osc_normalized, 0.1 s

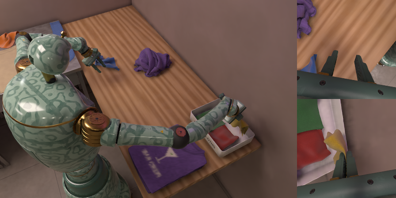R 664 -561 981, 57 -15 -81, 78 -20 59, 4. L 460 281 952, 26 -46 -85, -96 -12 -23, 40. Base. Camera -151 -732 1984, 46 45 -77, 67 -74 -3

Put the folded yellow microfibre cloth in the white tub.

[0.013, -0.003, -0.057, -0.003, -0.017, -0.005, 1.00, 0.000, 0.000, 0.000, 0.000, 0.000, 0.000, 0.28, 0.000, 0.000, 0.000]
